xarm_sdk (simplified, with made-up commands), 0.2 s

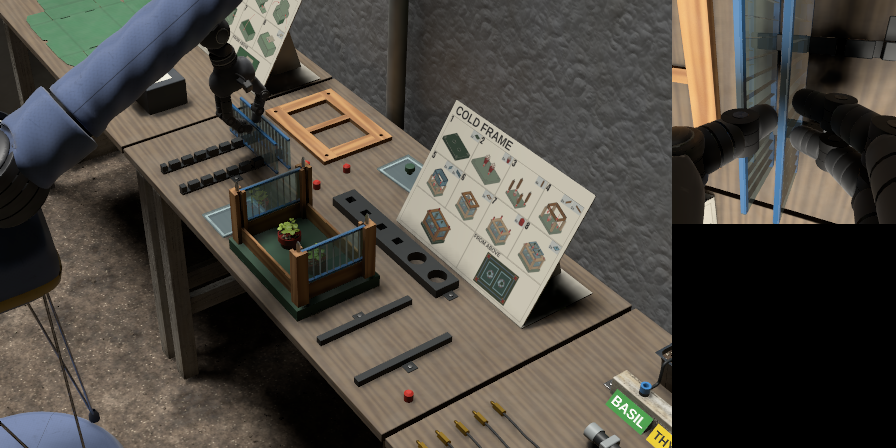R 751 155 881, 29 -1 -96, -96 0 -29, 10, tips 0 -16 177, 15 15 178, -15 16 178. Base. Camera -245 -1785 2237, 43 67 -61, 84 -54 -1
arm.set_servo_cartesian([751.3, 154.5, 881.1, -163.2, -0.3, -89.9])
arm.set_gripper_position(53)
arm.move_thumb(0.0, -16.4, 176.8)
arm.move_index(15.2, 15.5, 178.3)
arm.move_middle(-15.2, 15.9, 177.8)
base.move(0.0, 0.0, 0.0)

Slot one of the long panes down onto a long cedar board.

arm.set_servo_cartesian([750.2, 154.0, 869.8, -163.1, -0.3, -89.9])
arm.set_gripper_position(11)
arm.move_thumb(0.0, -11.4, 176.8)
arm.move_index(15.2, 10.5, 178.3)
arm.move_middle(-15.2, 11.9, 177.8)
